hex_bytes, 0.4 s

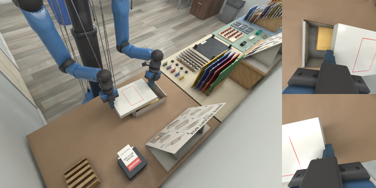R -121 787 469, 11 98 -18, -84 -1 -54, 0. L 118 784 625, -8 95 -29, -84 -22 -49, 0. Base. Camera 914, 6 81 58, 100 -7 0

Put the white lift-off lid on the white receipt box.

7CD4EA84185C8BE82EFFF7F850C72485A8A284CFEA800800800
